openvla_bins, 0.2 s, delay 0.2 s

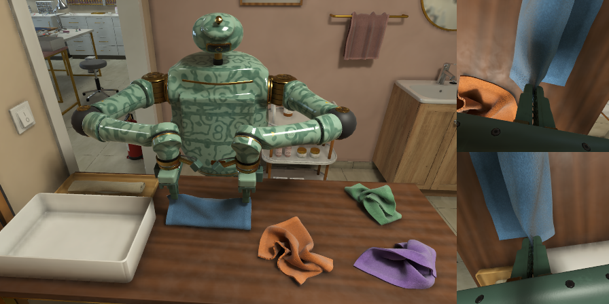R -166 130 921, 1 80 60, -6 60 -80, 4. L 54 138 905, 1 80 60, 5 -59 80, 4. Base. Camera 686, 0 -86 -51

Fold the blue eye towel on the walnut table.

129 136 151 124 128 128 7 129 136 150 124 128 128 6 128 128 128
